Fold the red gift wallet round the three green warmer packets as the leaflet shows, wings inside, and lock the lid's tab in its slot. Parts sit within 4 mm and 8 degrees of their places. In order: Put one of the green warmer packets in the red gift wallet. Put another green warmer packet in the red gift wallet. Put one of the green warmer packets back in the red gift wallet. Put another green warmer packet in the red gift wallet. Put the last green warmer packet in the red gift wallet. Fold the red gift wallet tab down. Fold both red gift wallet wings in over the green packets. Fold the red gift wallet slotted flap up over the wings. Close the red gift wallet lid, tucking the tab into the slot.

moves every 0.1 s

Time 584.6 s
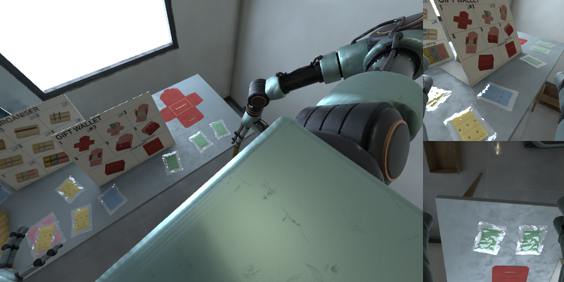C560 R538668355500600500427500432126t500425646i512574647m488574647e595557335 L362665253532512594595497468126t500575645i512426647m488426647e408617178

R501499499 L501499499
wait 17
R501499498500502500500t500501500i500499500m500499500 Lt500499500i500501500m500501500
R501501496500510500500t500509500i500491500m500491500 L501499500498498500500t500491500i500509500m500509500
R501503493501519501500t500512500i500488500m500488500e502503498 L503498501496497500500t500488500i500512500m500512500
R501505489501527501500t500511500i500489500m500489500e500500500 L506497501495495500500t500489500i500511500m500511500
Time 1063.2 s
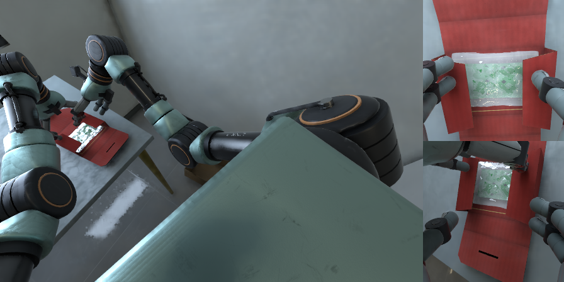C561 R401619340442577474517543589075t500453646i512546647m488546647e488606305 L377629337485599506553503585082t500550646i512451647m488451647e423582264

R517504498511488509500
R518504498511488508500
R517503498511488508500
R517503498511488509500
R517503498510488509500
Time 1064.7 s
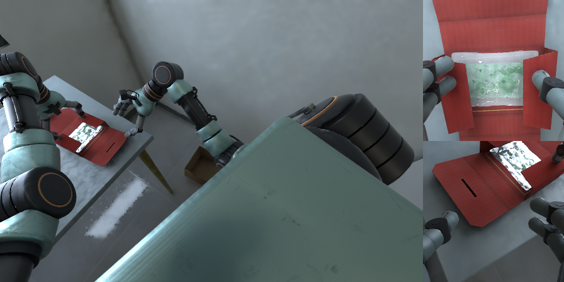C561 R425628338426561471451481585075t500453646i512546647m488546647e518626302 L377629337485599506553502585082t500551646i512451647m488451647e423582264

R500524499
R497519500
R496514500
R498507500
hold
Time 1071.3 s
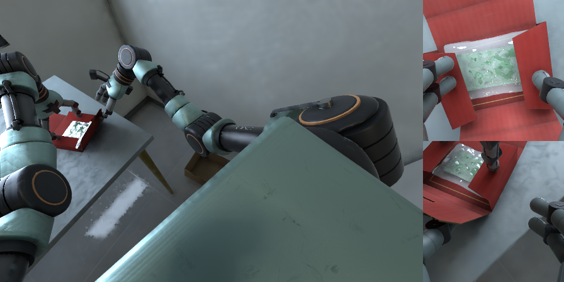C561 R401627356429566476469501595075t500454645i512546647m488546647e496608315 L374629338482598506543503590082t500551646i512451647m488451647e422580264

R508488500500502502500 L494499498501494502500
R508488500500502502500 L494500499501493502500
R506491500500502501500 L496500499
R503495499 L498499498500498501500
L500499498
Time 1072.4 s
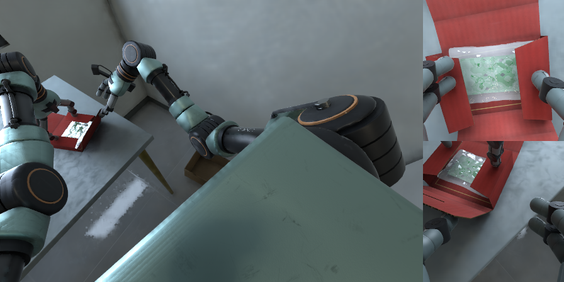C561 R403623356427564478472500596075t500453645i512546647m488546647e499610314 L372629338479598505536503593082t500550645i512451647m488451647e421579265

R503499501501499500500 L499500500500505501500
R504499501 L498500500500506501500
R503499501500499500500 L498499500500506502500
R503500500500499500500 L497499500501501503500t500501500
R503499500500498500500 L498500500501495505500
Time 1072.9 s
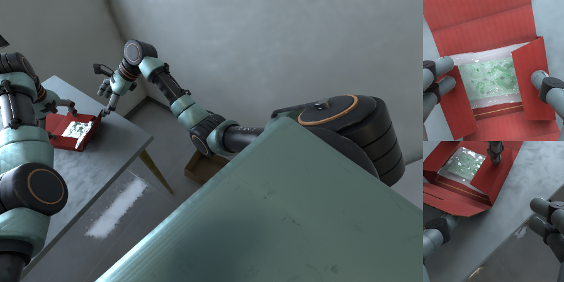C561 R405623357427564477470500595075t500453645i512546647m488546647e500610315 L371629339477597507542504590082t500550645i512451647m488451647e421579264

L498500499501492505500
L498500499501491505500m500501500
L498500500502491505500
L498500500501492505500m500501499
L499500499501495504500
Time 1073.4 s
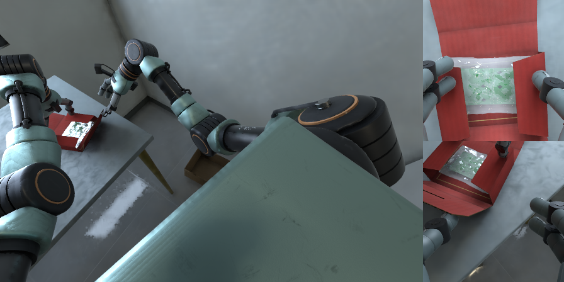C561 R405623357427564476469500595075t500453645i512546647m488546647e500610316 L369629339468595505528505596082t500550645i512451647m488451646e423579265

hold
hold
Lm500500501
hold
hold
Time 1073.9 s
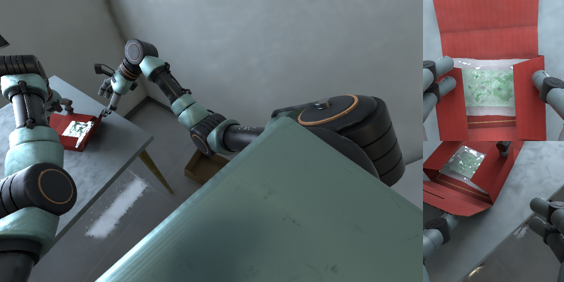C561 R405623357427564476469500595075t500453645i512546647m488546647e500610316 L369629339466594505527504596082t500550645i512451647m488451646e424580265

hold
hold
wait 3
Lt500499500
hold
R499498500500501500500 Lt500503501i500497500m500496500
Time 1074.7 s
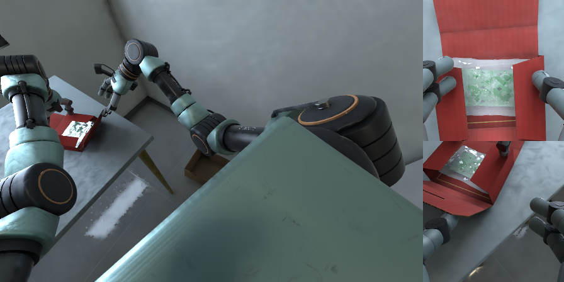C561 R405623357427564476469500595075t500453645i512546647m488546647e500610316 L369629339466594505527504596082t500550645i512451647m488451647e424580265

R494494501500502500500 L501500499
R490491501500502500500 Lt500504501m500495500
R489491501500502500500 L501501500
R489492502500502500500
R487494502 L501501499t500501500
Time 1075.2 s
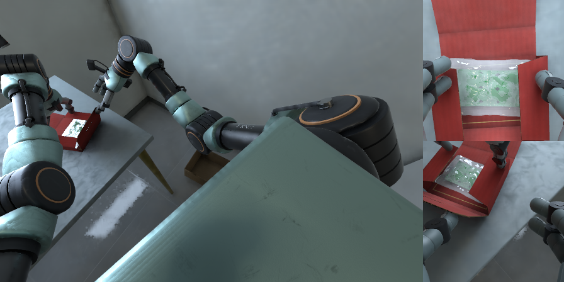C561 R401620358427564479472500596076t500453645i512546647m488546647e496607316 L369628340466594505526504596090t500554646i512448647m488446647e424579266

R486495501 Lt500500499
R485496501 Lm500501500
R486497501 Lt500496500i500502500m500502500
R489499501 Lt500491500i500505500m500505500
R492500501t500501500 Lt500487500i500508500m500509500
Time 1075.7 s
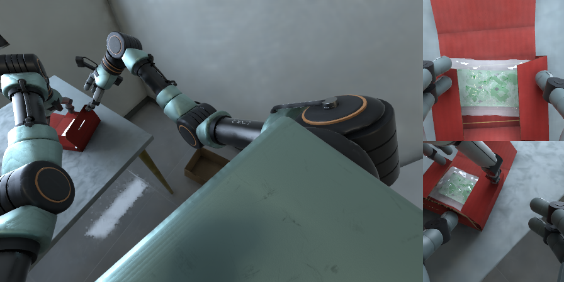C561 R393619359427564479472500596076t500453645i512546647m488546647e492601318 L369629340466594505527504596087t500552645i512450647m488447647e424579266

R492501501 Li500507500
R492501501 Lt500496500i500502500m500505500
R492501500 Lt500502500i500498500m500501500
R494501500 Lt500505500i500496500m500498500
Lt500505500i500496500m500497500
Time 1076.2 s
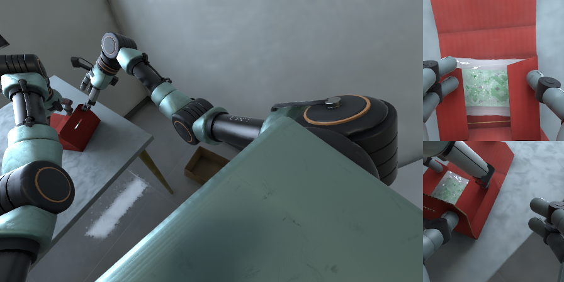C561 R389620360427564479472500596075t500453645i512546647m488546647e489598319 L369629340466594505527505596074t500545645i512454647m488454646e424579266

Lt500505500i500497500
R500499499 Lm500497500
Lt500503500i500498500
hold
Lt500502500m500498500
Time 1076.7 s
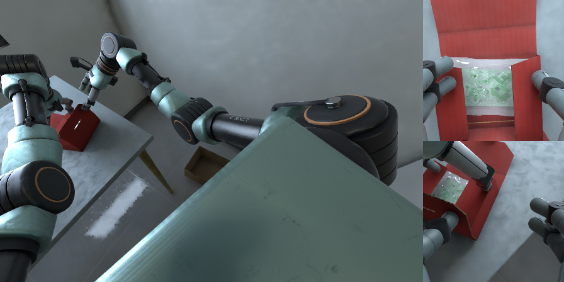C561 R389620360427564479472500596075t500453645i512546647m488546647e489598319 L369629340466594505526505596082t500550645i512450647m488451646e424579266

Li500499500
hold
hold
hold
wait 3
Li500499500m500499500
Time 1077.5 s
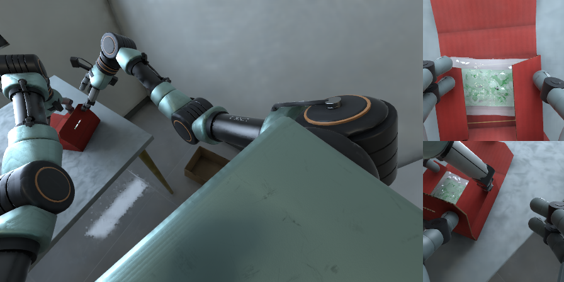C561 R389620360427564479472500596075t500453645i512546647m488546647e489598319 L369629340466594505527505596084t500551645i512450647m488450646e424579266

hold
Lt500501500
hold
hold
hold
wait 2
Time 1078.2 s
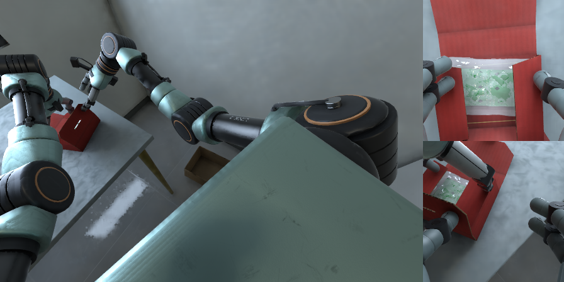C561 R389620360427564479472500596075t500453645i512546647m488546647e489598319 L369629340466594505527505596085t500552645i512449647m488450646e424579266

L501499498501500499500
L501498497503500499500
L500497496504500500500
L500497496504500500500
hold
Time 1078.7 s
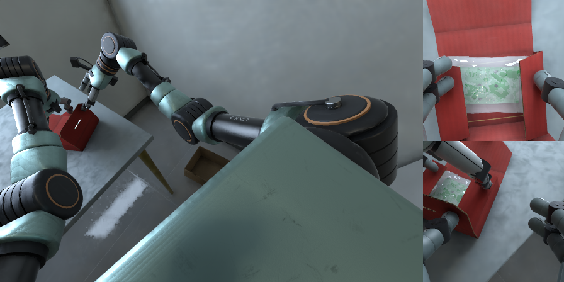C561 R389620360427564479472500596075t500454645i512546647m488546647e489598319 L369628339467594510527499596086t500552645i512449647m488449646e425584264

hold
hold
L501499498501500500500
Lt500493500i500507500m500505500
Rt500500501 L501500499499500500500t500500501i500499500m500499500
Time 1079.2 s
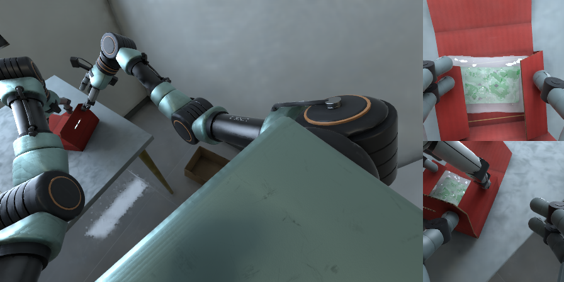C561 R389620360427564479472500596075t500454645i512546647m488546647e489598319 L369628339467594510526499596081t500550645i512452647m488451646e426585263

L500500500497500500500t500501500i500499500m500499500
Rt500499500 L500501500496500501500
L501501499496500501500
R498500500500501500500
R496501501 L501500498
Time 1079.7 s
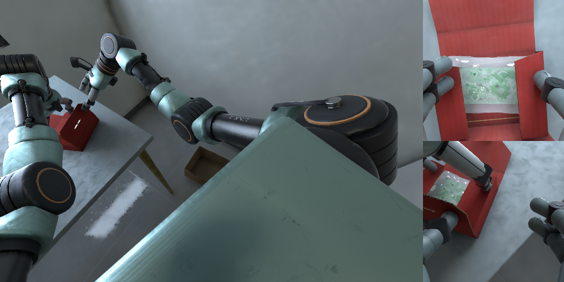C561 R388620360426564479473500596076t500453646i512546647m488546647e489598319 L369629340466594505526504596086t500552645i512449647m488449646e424580265

R494501501
R495501500501501500500
R495502500t500501500
R496503500t500502500
R496503500
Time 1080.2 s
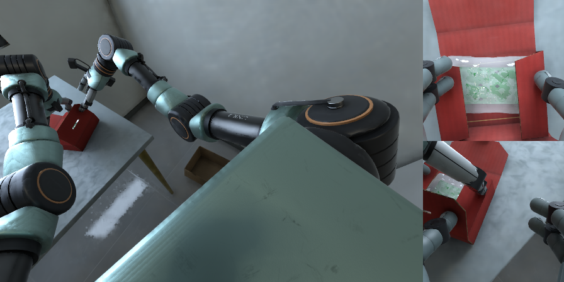C561 R386622361426565480474500597076t500452645i512546647m488546647e487595319 L369629340466594505526504596086t500552645i512449647m488449646e424580265

R497504500
R497504500t500502500
R497504500
Rt500502500
Rt500502500
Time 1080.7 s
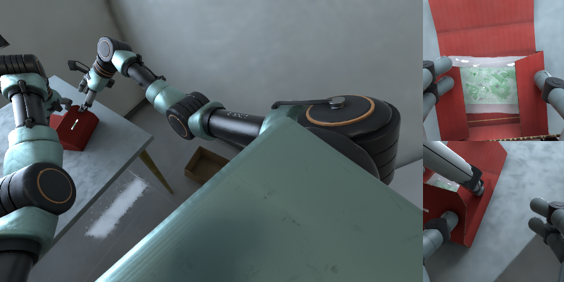C561 R384623361426565480474500597076t500453645i512546647m488546647e487594320 L369629340467594505526504596086t500552645i512449647m488449646e424580265

R500499499
Rt500502500
hold
R499502500
R497505501 L501500499
R497506501
R497507501t500502500
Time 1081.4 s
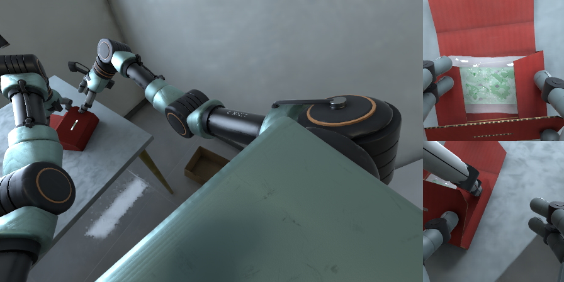C561 R383625362426564480474500597075t500453645i512546647m488546647e486592321 L369629340467594505526504596086t500552645i512449647m488449646e424579266

R498506501
R499505501 L500499499501500500500
R500504500
R501504500 L501498498502500500500
R501503500 L501498498
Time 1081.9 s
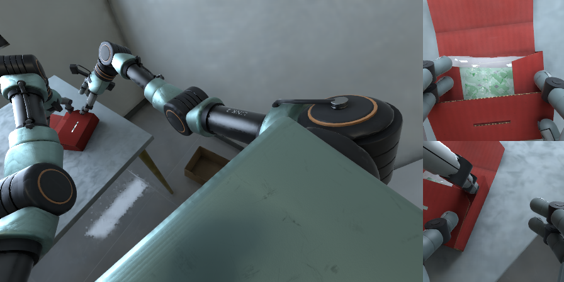C561 R382628363426564480474500597075t500453645i512546647m488546647e486591321 L369629340467594506526503596086t500552645i512449647m488449646e424581265

R502503500500500500500
R502503499
R502503499
hold
Lm500499500
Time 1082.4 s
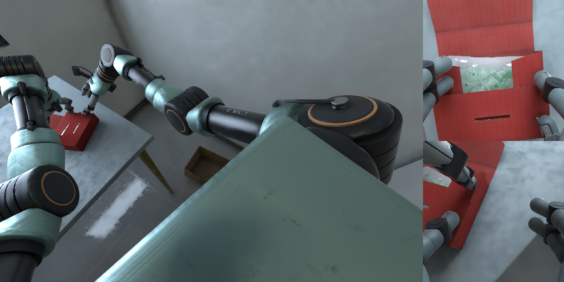C561 R383629363426564480474500597075t500454645i512546647m488546647e486591321 L369629340467594507526502596086t500552645i512449647m488449646e425582265

hold
Rt500501501
hold
Li500499500m500500501
hold
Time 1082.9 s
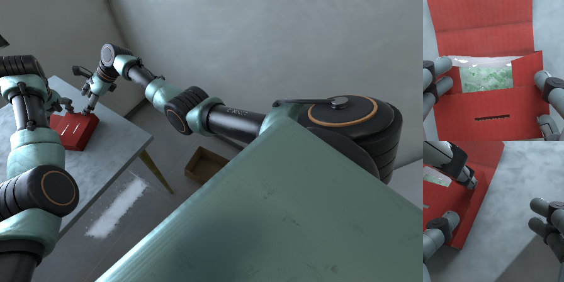C561 R383629363426564480474500597074t500454646i512546647m488546647e486591321 L369629340467594507526502596087t500552645i512449647m488448646e425582265

Rt500500499
hold
hold
hold
hold
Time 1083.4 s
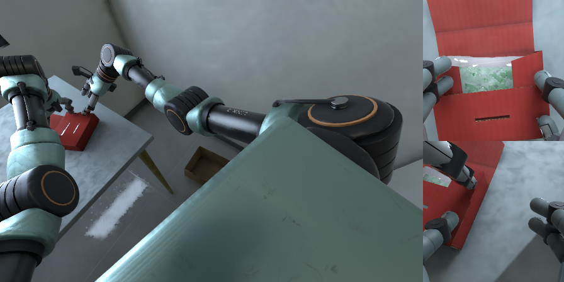C561 R383629363426564480474500597075t500454645i512546647m488546647e486591321 L369629340467594507526502596087t500552645i512449647m488448647e425582265

Rt500500501 Lm500500499
R501500498
R501501499
R500502499 L499495496500501499500m500501500
L496488491499502498500
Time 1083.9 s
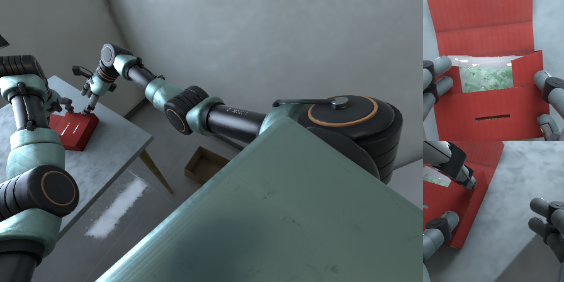C561 R383629363426564480474501597075t500454646i512546647m488546647e485590322 L369628339467594507527502596087t500552645i512449647m488448646e424582265

L487485483497505498500
L474489475495511498500
L465496470494515498500
L464502469494516498500
L473511475495513499500
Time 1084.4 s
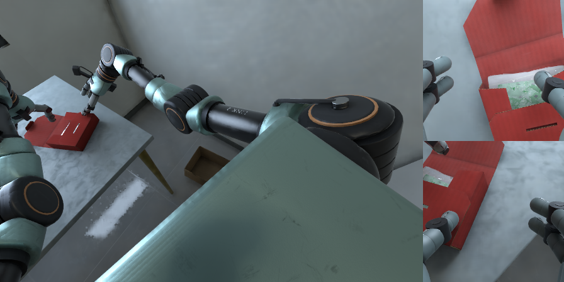C561 R383630363426564479474501597075t500454646i512546647m488546647e486590322 L356625328472596505545509589087t500552645i512449647m488449647e416584260

Rt500500499 L486523484497508499500
R501502498 L497528493
L502524497
Rt500499500 L503515498
L502507498
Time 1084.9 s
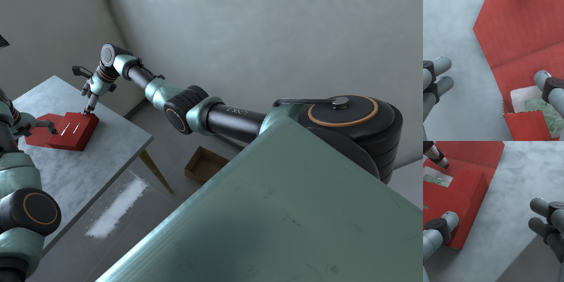C561 R383630363426564479474501597075t500454645i512546647m488546647e486590322 L353636323473596504551510585087t500552645i512449647m488449647e415589256

hold
hold
Rt500499501 L496498489499500496500
L492499479497499491500
L492499473496499490500m500499500
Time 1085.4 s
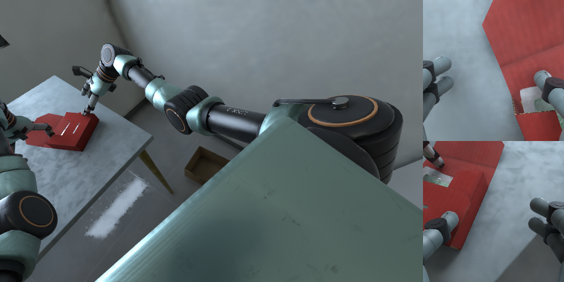C561 R383630363426564480474501597075t500454645i512546647m488546647e485590322 L351636319478598503552509585087t500552645i512449647m488449647e412588254

L496500474497499491500
L501501484498499494500
L504500494
L506499501
L505499502
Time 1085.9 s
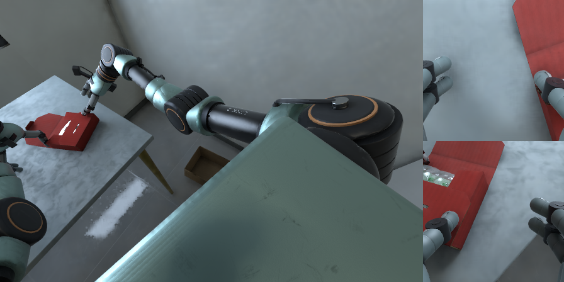C561 R383630363426564479474501597075t500454646i512546647m488546647e486590322 L351637313487599499551507586087t500552645i512449647m488448647e409589252

hold
L502499499
Lt500501500
hold
hold
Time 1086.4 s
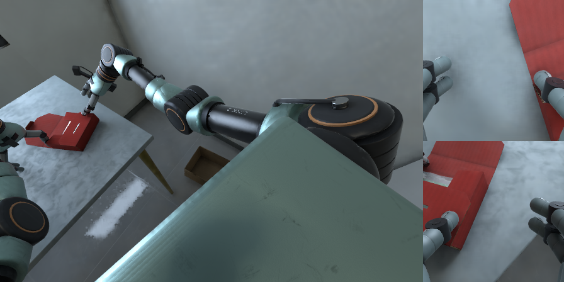C561 R383630363426564479474501597075t500454646i512546647m488546647e486590322 L352637313487599499551507586087t500553645i512449647m488448647e410590252

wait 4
Lt500501500
hold
hold
hold
Rt500499500
L501500500
L499499503
L498498507
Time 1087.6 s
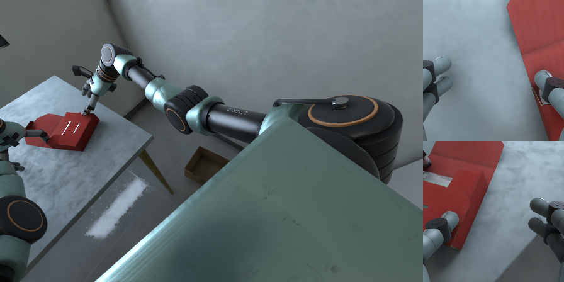C561 R383630363426564480474501597075t500453646i512546647m488546647e486590322 L352637314487599499551507586088t500553645i512449647m488448647e409589253

L501497517501501503500
L507498528502501507500
L509498528502501506500
L506499520
L503499514501500501500
